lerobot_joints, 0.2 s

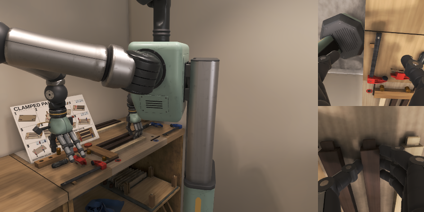R joints 84 87 -117 120 -62 -14 -38, 311 -433 883, -3 3 -100, -92 40 4, 23, tips 0 -21 144, 23 20 146, 0 20 146, -23 19 146. L joints 107 35 -114 127 -71 3 -25, 407 150 1023, 0 1 -100, 91 -41 0, 99, tips 0 59 145, 23 -102 129, 0 -58 146, -23 -102 129. Torso joints 832. Base. Camera -119 852 1413, 20 -95 -24, -98 -21 1
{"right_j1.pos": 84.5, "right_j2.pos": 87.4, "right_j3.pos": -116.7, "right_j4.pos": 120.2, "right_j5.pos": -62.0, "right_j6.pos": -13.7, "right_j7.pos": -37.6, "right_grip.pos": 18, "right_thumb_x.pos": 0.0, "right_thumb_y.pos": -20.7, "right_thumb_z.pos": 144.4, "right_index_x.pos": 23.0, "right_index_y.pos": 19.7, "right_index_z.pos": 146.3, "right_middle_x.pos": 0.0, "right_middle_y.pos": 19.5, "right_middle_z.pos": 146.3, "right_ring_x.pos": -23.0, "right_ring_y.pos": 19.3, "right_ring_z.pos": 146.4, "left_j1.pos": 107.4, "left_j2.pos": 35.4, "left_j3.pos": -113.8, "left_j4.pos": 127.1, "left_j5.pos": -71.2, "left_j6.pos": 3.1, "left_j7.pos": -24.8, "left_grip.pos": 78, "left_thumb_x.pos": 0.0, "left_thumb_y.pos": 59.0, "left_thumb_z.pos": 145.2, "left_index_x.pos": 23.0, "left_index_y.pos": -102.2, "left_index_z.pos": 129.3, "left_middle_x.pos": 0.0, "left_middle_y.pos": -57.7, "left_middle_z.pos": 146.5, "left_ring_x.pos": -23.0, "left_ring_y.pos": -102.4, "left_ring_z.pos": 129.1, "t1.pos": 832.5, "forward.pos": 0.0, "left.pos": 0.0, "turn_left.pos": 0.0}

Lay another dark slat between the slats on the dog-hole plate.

{"right_j1.pos": 84.4, "right_j2.pos": 87.5, "right_j3.pos": -116.7, "right_j4.pos": 120.2, "right_j5.pos": -61.8, "right_j6.pos": -13.6, "right_j7.pos": -37.7, "right_grip.pos": 18, "right_thumb_x.pos": 0.0, "right_thumb_y.pos": -21.5, "right_thumb_z.pos": 144.3, "right_index_x.pos": 23.0, "right_index_y.pos": 20.7, "right_index_z.pos": 146.3, "right_middle_x.pos": 0.0, "right_middle_y.pos": 20.5, "right_middle_z.pos": 146.3, "right_ring_x.pos": -23.0, "right_ring_y.pos": 20.3, "right_ring_z.pos": 146.4, "left_j1.pos": 107.4, "left_j2.pos": 35.4, "left_j3.pos": -113.8, "left_j4.pos": 127.1, "left_j5.pos": -71.2, "left_j6.pos": 3.1, "left_j7.pos": -24.8, "left_grip.pos": 79, "left_thumb_x.pos": 0.0, "left_thumb_y.pos": 59.4, "left_thumb_z.pos": 145.1, "left_index_x.pos": 23.0, "left_index_y.pos": -102.0, "left_index_z.pos": 129.0, "left_middle_x.pos": 0.0, "left_middle_y.pos": -57.7, "left_middle_z.pos": 146.4, "left_ring_x.pos": -23.0, "left_ring_y.pos": -102.0, "left_ring_z.pos": 129.2, "t1.pos": 832.5, "forward.pos": 0.1, "left.pos": -0.1, "turn_left.pos": 0.0}
